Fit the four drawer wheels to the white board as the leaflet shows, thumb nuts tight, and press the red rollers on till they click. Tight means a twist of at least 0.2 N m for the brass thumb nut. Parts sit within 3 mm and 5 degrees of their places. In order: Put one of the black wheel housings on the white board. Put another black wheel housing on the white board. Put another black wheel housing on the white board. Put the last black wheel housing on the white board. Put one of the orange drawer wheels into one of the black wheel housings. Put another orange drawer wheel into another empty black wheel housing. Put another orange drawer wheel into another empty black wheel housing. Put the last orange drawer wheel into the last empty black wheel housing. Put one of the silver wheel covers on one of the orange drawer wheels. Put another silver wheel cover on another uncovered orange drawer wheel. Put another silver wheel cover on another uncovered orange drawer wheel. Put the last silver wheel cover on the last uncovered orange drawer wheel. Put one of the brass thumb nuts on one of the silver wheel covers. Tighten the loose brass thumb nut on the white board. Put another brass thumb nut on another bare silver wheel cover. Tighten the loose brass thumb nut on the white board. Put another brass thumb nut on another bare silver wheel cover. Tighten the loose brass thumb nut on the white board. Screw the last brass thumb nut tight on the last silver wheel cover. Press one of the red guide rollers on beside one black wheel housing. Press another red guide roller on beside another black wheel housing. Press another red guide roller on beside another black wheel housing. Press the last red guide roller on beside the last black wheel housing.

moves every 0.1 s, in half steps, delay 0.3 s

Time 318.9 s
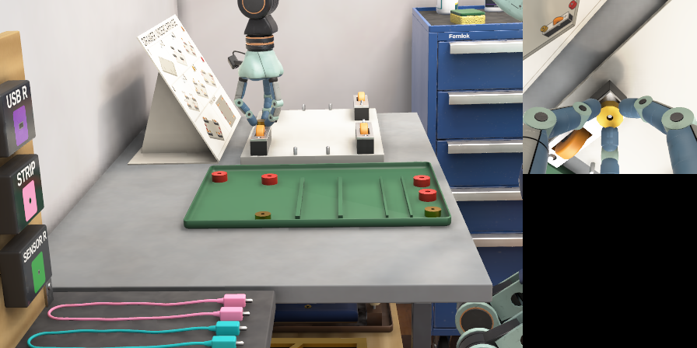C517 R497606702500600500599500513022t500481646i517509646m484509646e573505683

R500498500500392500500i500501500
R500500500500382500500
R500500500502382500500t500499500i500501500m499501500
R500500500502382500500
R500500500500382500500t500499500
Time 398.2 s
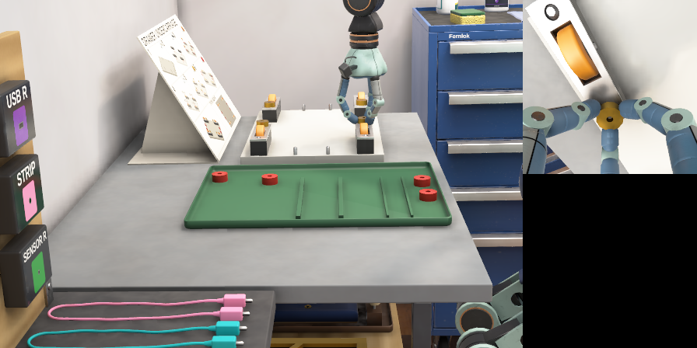C517 R551606698500600500461500592021t500481645i516510646m484509645e604477677

R500500498498620500500
R500500498500620500500
R500500498500620500500
R500500498498614500500t500505498i490495495m508494496
R498500498498600500500t500502500i496498499m503498499
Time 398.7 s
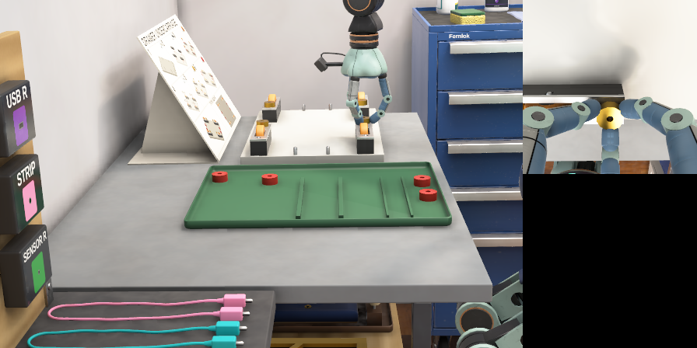C517 R551606697500600500566500575021t500481645i516510646m484510645e604477677

R498500498500574500500t500499500i501501500m499501500
R500498500500514500500t500498500m498501500
R500498500500454500500
R500498500500414500500
R500500500500392500500
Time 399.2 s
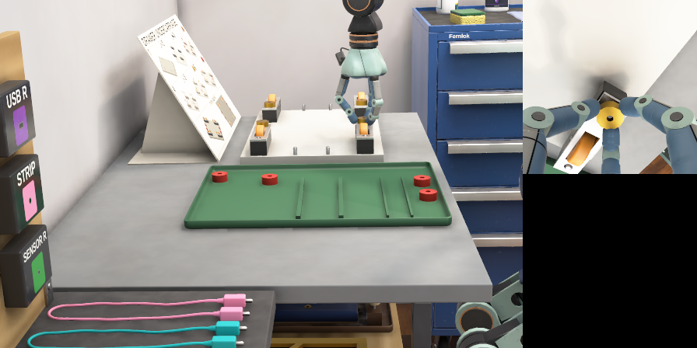C517 R551606697500600500599500490024t500480646i518509647m484511646e604477677

R500500500502382500500t500501500
R500500500502382500500
R500500500500382500500
R500500500500380500500
R500500500500380500500
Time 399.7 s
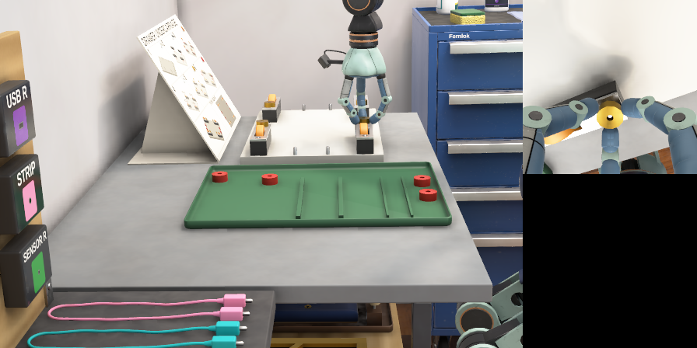C517 R551605697500600500578500562026t500479645i518511646m482511645e604477677

R500500500500382500500
R500500500500380500500
R500500500502380500500
R500500500502382500500
R500500500500380500500
